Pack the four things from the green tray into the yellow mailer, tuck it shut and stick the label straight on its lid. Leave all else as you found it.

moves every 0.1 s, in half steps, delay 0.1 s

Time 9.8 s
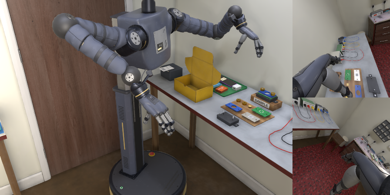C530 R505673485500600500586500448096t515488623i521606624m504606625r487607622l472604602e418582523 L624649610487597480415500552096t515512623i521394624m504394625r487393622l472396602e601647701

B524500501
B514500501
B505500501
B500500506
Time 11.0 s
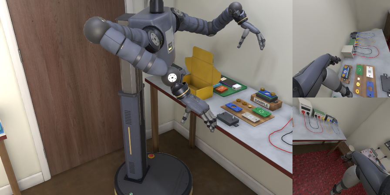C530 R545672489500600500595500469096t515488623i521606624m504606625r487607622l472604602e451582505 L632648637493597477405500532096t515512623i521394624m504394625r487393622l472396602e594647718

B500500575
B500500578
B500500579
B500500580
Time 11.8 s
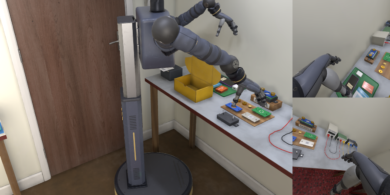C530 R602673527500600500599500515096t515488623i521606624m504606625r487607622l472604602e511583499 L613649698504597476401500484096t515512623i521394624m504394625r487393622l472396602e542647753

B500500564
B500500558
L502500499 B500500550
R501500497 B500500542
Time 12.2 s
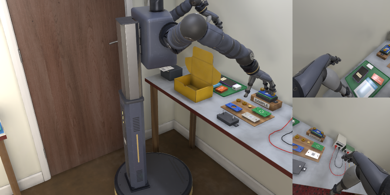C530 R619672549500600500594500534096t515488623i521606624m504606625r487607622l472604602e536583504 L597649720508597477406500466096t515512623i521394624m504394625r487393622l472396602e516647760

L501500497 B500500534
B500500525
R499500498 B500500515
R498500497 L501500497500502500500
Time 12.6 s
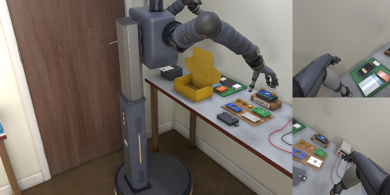C530 R626672561500600500591500542096t515488623i521606624m504606625r487607622l472604602e549582510 L588649729510597478410500457096t515512623i521394624m504394625r487393622l472396602e502647761

R498500497
L502500499
hold
hold
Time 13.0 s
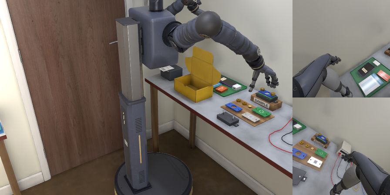C530 R626673561500600500590500543096t515488623i521606624m504606625r487607622l472604602e550582510 L588649729510597478409500458096t515512623i521394624m504394625r487393622l472396602e501647761

R499500503502500499500t500501500i500499500m500499500r500499500 L498502501t500499500i500501500m500501500r500501500l500501500
R496506516509498495500t500509501i500491501m500491500r500491500l500493504 L494508501503498501500t500491501i500509501m500509500r500509500l500507504
R494514533517494493500t500505502i500497501m500498500r500494500l500495503 L490516503506498503500t500489501i500513501m500512500r500512500l500508504
R493522557523490492500t500520503i500490502m500492500r500492500l500494503 L487522505508498502500t500485501i500514501m500512500r500512500
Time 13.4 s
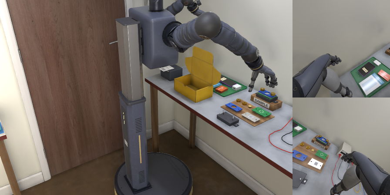C530 R625674564502600505590496544093t515493624i521600625m504601625r488601622l472601604e549583510 L587650729510597480410500457092t515507624i521400625m504399625r488399622l472399604e500647761

R492528576529490490500t500504500i500496500 L485524506510496501500t500487500i500512500m500512500r500512500l501507503
R493532589528490493500t500512501i500493501m500496500r500497500 L482528505511496503500t500488500i500511500m500512500r500512500l501508503
R497532596526490497500t500494499i500502499m500498500 L479532507513498502500t500487500i500511500m500512500r500512500l500516502
R500534601521492500500t500495499i500501499 L478536510514500501500t500488500i500511500m500512500r500512500l500515501
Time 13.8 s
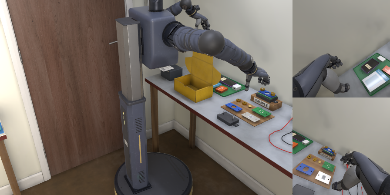C530 R624680582506597525586482548076t515504625i521594626m504597625r488596622l472597606e553598505 L583656730509599488411502455060t515491624i521416626m504415625r488414622l473410609e496647761

R501534603514492501500 L476540511512500500500t500496500i500502500m500501500r500506500l500507500
R503532602509494504500 L475540512512500500500t501484498i500508499m500504499r500505500l500503500
R503532602506496506500 L474540515511500499500t500498500i500502500m500504500l500502500
R505534601503496505500 L474538515509500500500t500489498i500509499m500506499
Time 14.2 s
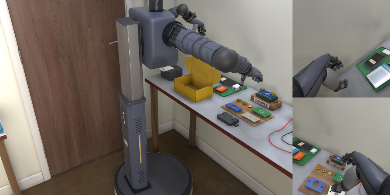C530 R624687605503594535584479551083t515498624i521595625m504596625r488596622l472597606e567615507 L578664733509600497411506455039t516477624i521425625m504422625r488423622l473421609e488648762

R505534601500496504500 L473538513507500501500t499505500i500499500m500503500r500501500
R506532603497498506500 L473538513506500499500
R504532604494498506500e582556580 L473540513t500506501
R504532604491498505500 L474540515t500503501
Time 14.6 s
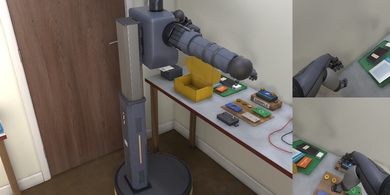C530 R625694627497594534583483553083t515498624i521595625m504596625r488596622l472597606e586630520 L572673737509600503411510456038t515479624i521426625m504426625r488425622l472423609e477646762

R504532604490498506500 L474538515
R502532605488498507500 L473538513498498501500
R502532605487498505500 L472538511497498502500
R500532606486498503500e547532616 L474538510494496501500
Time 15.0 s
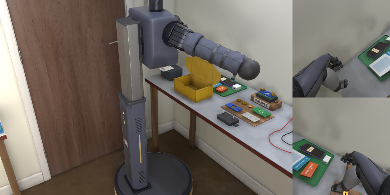C530 R626702650492596526583492555083t515498624i521595625m504596625r488596622l472597606e602640541 L566682739509600502411509455040t515481624i521426625m504426625r488425622l472423609e467641762

R498532605485498502500e540524622 L474538510492496502500
R498530605484498500500e527522625 L474536510492496502500
R496532606486498499500e517520626 L474532510492494502500
R493532605486496496500e506518623 L474528508491494500500
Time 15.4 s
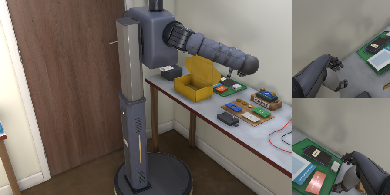C530 R626709673490598514582500557083t515498624i521595625m504596625r488596622l472597606e610647568 L560690742507600497412505452040t515481624i521426625m504426625r488425622l472423609e461635762

R491530602487496494500e495516625 L476524507491496500500
R490526595487496489500e486512616 L476518507492496502500
R489524587489496485500e480510606 L478516506494496501500
R490520572492496486500 L481514506495496499500
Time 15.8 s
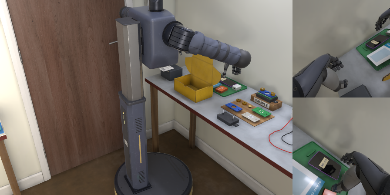C530 R624716694495600503580502560083t515498624i521595625m504596625r488596622l472597606e610650595 L555695743507599491414501448040t515481624i521426625m504426625r488425622l472423609e457627762

R491514553496498489500 L484510504496496500500
R495508528498498492500 L491504500
L497500499
hold
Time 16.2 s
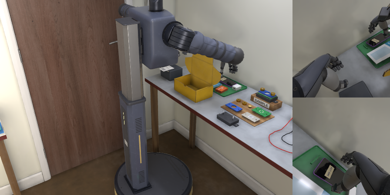C530 R623719704502600500579499561083t515498624i521595625m504596625r488596622l472597606e605651609 L552697744507599488415500447040t515481624i521426625m504426625r488425622l472423609e456622762

hold
R500514500
R498528501501502502500
R498538501
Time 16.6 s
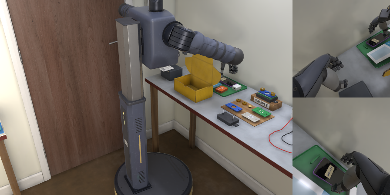C530 R623721703502600500579498561083t515498624i521595625m504596625r488596622l472597606e605652609 L552696744507599488415500447040t515481624i521426625m504426625r488425622l472423609e456622762

R500540500
R500534500
R500526500
R500518500
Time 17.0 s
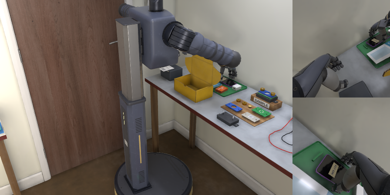C530 R623728704501600500579499561083t515498624i521595625m504596625r488596622l472597606e602656611 L552696744507599488415500447040t515481624i521426625m504426625r488425622l472423609e456622762

R499514498
R499508498
R500504500
hold
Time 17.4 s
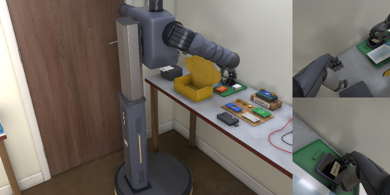C530 R623731704501600500579499561083t515498624i521595625m504596625r488596622l472597606e601658611 L552696744507599488415500447040t515481624i521426625m504426625r488425622l472423609e456622762

Rt500504500i500495500m500496500r500496500
Rt500505500i500494500m500495500r500495500
Rt500505500i500494500m500495500r500495500
Rt500505500i500494500m500495500r500495500
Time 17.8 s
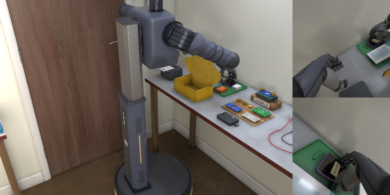C530 R623731704501600500580499561075t515501624i521590625m504592625r488592622l472597606e601658611 L552696744507599488415500447040t515481624i521426625m504426625r488425622l472423609e456622762

Rt500505500i500494500m500495500r500495500
Rt500505500i500494500m500495500r500495500
Rt500499500i500499500m500495500r500495500l500503498
Rt500504500i500498500m500499500r500494500
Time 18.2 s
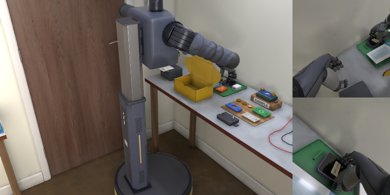C530 R623731704501600500580499561068t515504624i521586625m504587625r488587622l472597606e601658611 L552696744507599488415500447040t515481624i521426625m504426625r488425622l472423609e456622762

Rt500512500i500495500r500496500l501490504
Rt501520499i500492500m500498499r500499500l501487505
Rt500521499i500491500m500496499r500499500l501489504
Ri500489500m500495499l500497501
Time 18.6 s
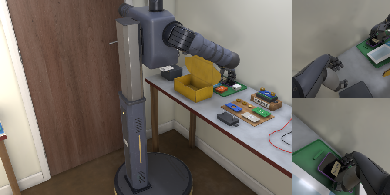C530 R623731704502600500580499561066t516505624i521586625m504587625r487586622l473588609e601658611 L552696744507599488415500447040t515481624i521426625m504426625r488425622l472423609e456622762

Rm500494500
hold
hold
R500482500e508486498
R499462498501498502500e517476493
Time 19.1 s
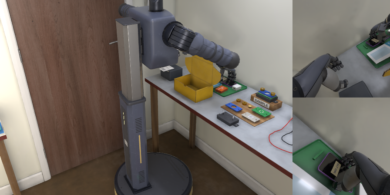C530 R623731704501600500580499561066t515505624i521586625m504586626r487586622l472588610e601658611 L552696744507599488415500447040t515481624i521426625m504426625r488425622l472423609e456622762

R498434497503490505500e528464477
R496410493504480511500e536454466
R490396490502478512500r500498500e537446463
R482396485499482510500e531446469
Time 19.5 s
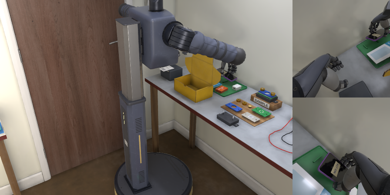C530 R622715703496600502573501568066t514506624i521586625m504586626r488584622l472588610e607651606 L553696744507599488415500447040t515481624i521426625m504426625r488425622l472423609e456622762

R475398480495488507500e526444473
R468400477494492506500t502518499i499486499m500498499r500498500e522446478
R460404474493494504500e518448483
R456408472491496500500e514450488
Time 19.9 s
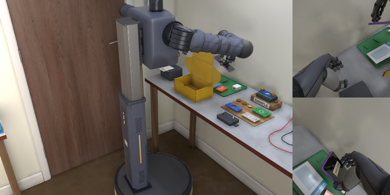C530 R616694698491600499567507574064t514507624i522587625m504584625r488582622l472588610e613639600 L552697744507599488415500447040t515481624i521426625m504426625r488425622l472423609e456622762

R452410468490498499500t503518499r500498500e510452494
R446414466490500499500e510446497
R442418466492500498500
R438420464491502496500r500498500
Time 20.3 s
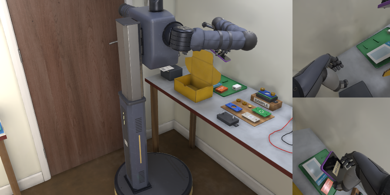C530 R605675691493599493566510574064t515507624i522587625m504584625r488580622l472588610e615628598 L552697744507599488415500447040t515481624i521426625m504426625r488425622l472423609e456622762

R432426461490502494500
R426434459490502494500
R420444456491502496500
R415456456493502495500t501518499r500501500
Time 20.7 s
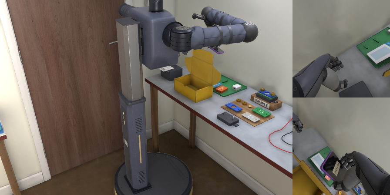C530 R590660682497599486568512572064t515507624i522587625m504584625r488578622l472588610e616618600 L552696744507599488415500447040t515481624i521426625m504426625r488425622l472423609e456622762

R410474455494500494500e488448532
R407494454495500496500e484426532
R411522456e481442536
R421550462502502499500e482488545
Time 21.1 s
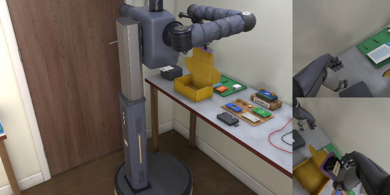C530 R570656672501599483569512572064t515507624i522587625m504584625r488579622l472588610e613607606 L553696744507599488415500447040t515481624i521426625m504426625r488425622l472423609e456622762

R438572471503504498500
R453588478504504500500
R467596487504506500500
R480600493503510498500
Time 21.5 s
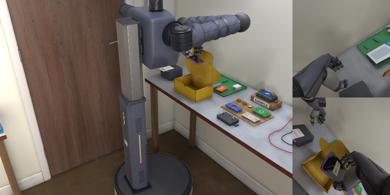C530 R558673666501599486571509570064t515507624i522587625m504584625r488579622l472588610e610610616 L552696744507599488415500447040t515481624i521426625m504426625r488425622l472423609e456622762

R493602499504514495500e486562531
R502602503504516495500e484558525
R508592507504516495500e485568513
R513582506503516494500e487570505
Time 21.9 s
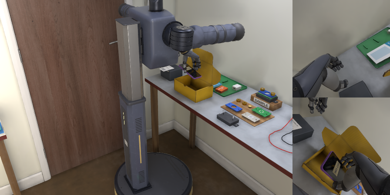C530 R557696666503599489578505563064t515507624i522587625m504584625r488579622l472588610e607624623 L552696744507599488415500447040t515481624i521426625m504426625r488425622l472423609e456622762

R516568507503516494500e486558503
R516550507501514495500i498486499m501499501r500499500e487550498
R507526505500508496500
R503508501
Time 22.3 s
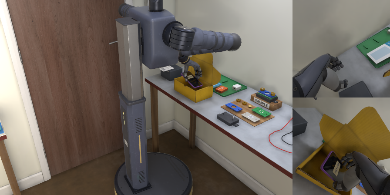C530 R560709668506599489584501554064t515507624i521587625m504584625r488579622l472588610e604638623 L552696744507599488415500447040t515481624i521426625m504426625r488425622l472423609e456622762

hold
hold
R505512504
R509530508
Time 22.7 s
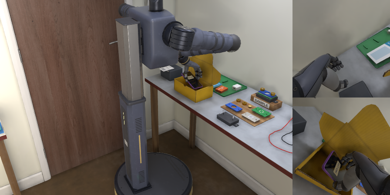C530 R560710668507599489584500553064t515507624i521588625m504584625r488579622l472588610e604639623 L552696744507599488415500447040t515481624i521426625m504426625r488425622l472423609e456622762

R507546508
R503556505503500501500e491542489
R501562502e488556479
R502562499e485562474
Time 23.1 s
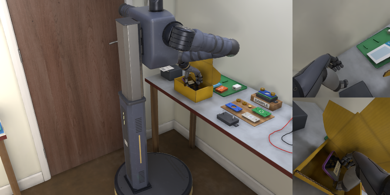C530 R561721670506599490585500553064t515507624i520588625m504584626r488579622l472588610e602645622 L552697744507599488415500447040t515481624i521426625m504426625r488425622l472423609e456622762

R501550497e484556472
R499536498500500500500e487548473
R500524500t500516498i501490499m500492499r500497500e490536478
R500516500t500510499i501493500m499490499r500498500l500501500e492524486
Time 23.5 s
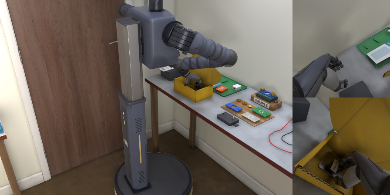C530 R562731670507599490585500553040t516523623i519573624m505583626r488578622l472588610e599657616 L552696744507599488415500447040t515481624i521426625m504426625r488425622l472423609e456622762

R499516498t500501500i501500501m499496499r500502500l500502499e495514491
Rt499487502i501511502m500509501r500511500l500504499
Rt499478501i501519501m500516501r500515500l500505498
Rt499479500i502521501m500514500r500512500
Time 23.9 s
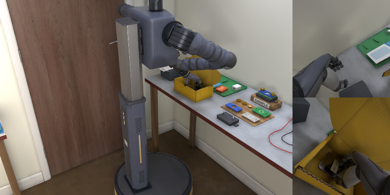C530 R562731670508599492585498553044t515518625i520573624m504582625r488584622l473589609e599659614 L552696743507599489415500447040t515481624i521426625m504426625r488425622l472423609e456622762

Ri502524500
Ri503523499
Ri503515498m500501500
hold
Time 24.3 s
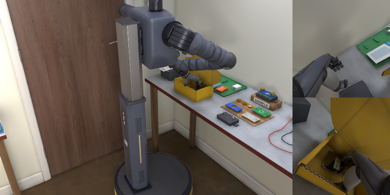C530 R561731670508599492585497553078t515502624i521597624m504592625r488592622l473591608e598660615 L552696744507599488415500447040t515481624i521426625m504426625r488425622l472423609e456622762

Ri501502500
Ri499494501m500502502
R500510496i498491502
Ri499491501
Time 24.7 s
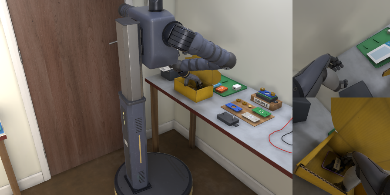C530 R562731670508599492584497553080t515501624i522600624m504591624r488592622l473591608e598660615 L552696744507599488415500447040t515481624i521426625m504426625r488425622l472423609e456622762

R500510496i499491501m500502502
Ri500491501m500503502
Ri500491501
hold
Ri500492502m501504502
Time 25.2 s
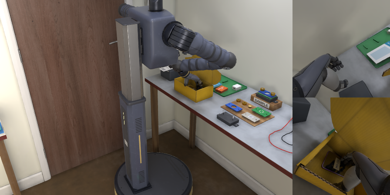C530 R562731670508599492585497553076t515501624i521594625m504591625r488592622l473592608e598660615 L552696744507599488415500447040t515481624i521426625m504426625r488425622l472423609e456622762

hold
Ri500493501m501505501
Ri500493501
hold
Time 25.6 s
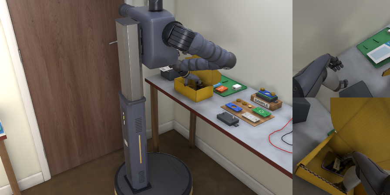C530 R562731670509599492585497553076t515501624i521592626m504592626r488592622l473592608e598660615 L552696744507599489415500447040t515481624i521426625m504426625r488425622l472423609e456622762

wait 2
Ri501494500m500502500
hold
Rm499501499
Rm499500499
Ri502494501
Rm500498500 Lt500502500i500497500m500497500r500498500l500497500
R500502496m500498500 L513506490504512500500t500511500i500489500m500489500r500489500l500489500
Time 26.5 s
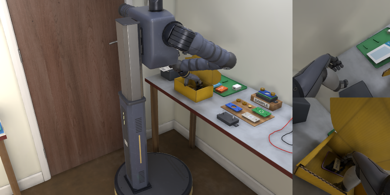C530 R562731670509599492585497553077t515501624i520592625m504595625r488592622l472592608e598660615 L552696744507599488415500447040t515481624i521426625m504426625r488425622l472423609e456622762

R500488496 L526514476510528501500t500519500i500481500m500481500r500481500l500482498
R499470498 L535520464513542502500t500521500i500479500m500479500r500482500l500482496
R500454500i499502500 L537522456514554501500r500486500
R499448498i499505499e513474506 L537520451514560501500m500493500
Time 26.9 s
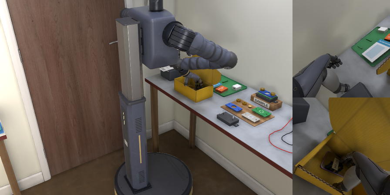C530 R562728670507599491585499553073t515502624i522586626m504593625r488592622l472592608e599659614 L557699739504600493407502464075t515498625i521407626m504408625r488408622l472405607e458632761

R499444498t500504500i499500499m500497500r500498500l500497501e513472506 L535518452514562501500t500502500
R497444495499504505500t500512500i500490499m500489500r500490500l500489501e512478500 L533518453514564501500
R495444487499510510500t500513500i500488500m500488500r500489500l500487501 L531518457513564502500
R500450468496516516500t500512500i500488500m500488500r500489500 L527516459511564503500
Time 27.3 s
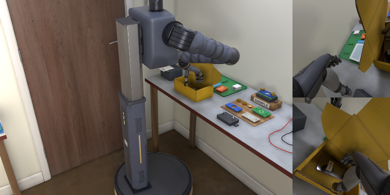C530 R561716669505599490585501552067t515506624i521586625m504589625r488589622l473588610e602653615 L564703729502600503400502510089t515505625i521401625m504401625r488401622l472402606e466644760

R510460448494518522500t500504500i500495500m500495500r500495500l500498499 L526512460510564501500
R524472433493518525500t500503500i500497500m500495500r500495500l500498500e535478425 L527512462508566502500
R534482423493516525500t500502500m500496500r500495500e543452413 L526512465507566505500
R540488420495512524500t500503500i500499500e536454394 L526512469506564506500
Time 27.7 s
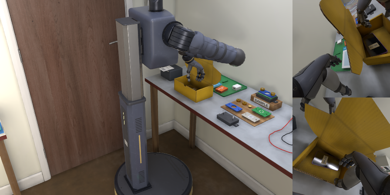C530 R563707659489598487590516541046t515516624i521576625m504578625r488579622l473579609e608651604 L570707721503600509417498555089t515505625i521401625m504401625r488401622l472402606e477651760

R544492420496510521500t501504500i500497500m500499500e524466376 L525512472503564505500
R549492424499508519500t500501500i500499500m500499500e512466367 L526512473503566505500
R554494425503506514500t500503500i500498500m500499500e497470357 L526512476501566506500
R563492432508502509500t500500501i500501500e480472355 L525512479501564506500
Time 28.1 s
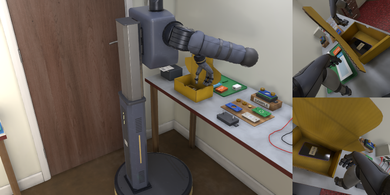C530 R572704642472595486589531533040t515519624i521573625m504575625r488575622l473577609e613642577 L576709714503599510453492588089t515505625i521401625m504401625r488401622l472402606e492656758

R569492440510500506500t500500501e470462363 L527512482501564506500
R575488455513496499500t500499500e463462383 L525512483499564507500
R583486471516494496500e462466404 L526514485497564506500
R586486486517492490500e466470428 L526514490497564506500
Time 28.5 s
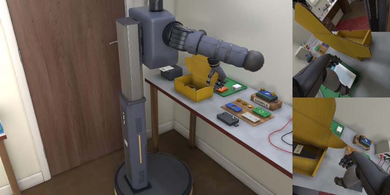C530 R586702629468594493588533536040t515519625i521574625m504574625r488575622l473577609e608634548 L582712710503600509501491600089t515505625i521401625m504401625r488401622l472402606e510659753

R588486496517490486500e473476449 L526514490499564505500
R586486502515488482500e480480465 L526512490499564505500
R582486506514490480500 L526512492497564506500
R576488508512490481500 L526512492496562505500
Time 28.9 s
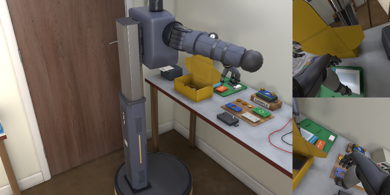C530 R606699628477597503587519546040t515519624i521574625m504574625r488575622l473577609e601629536 L587715707501600505548495588089t515505625i521401625m504401625r488401622l472402606e527659744

R566490506511492482500 L523512492498556504500
R555492503510494485500 L519508494500546504500
R542494501508494486500 L513506495500536504500
R525496500 L507504496499522503500
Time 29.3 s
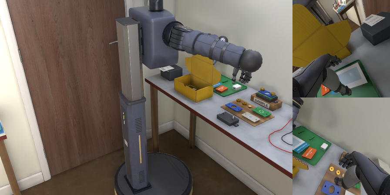C530 R621697630489599510585504552040t515519624i521574625m504574625r488575622l473577609e600628533 L593717706499600503580499560089t515505625i521401625m504401625r488401622l472402606e541656734

hold
hold
hold
hold
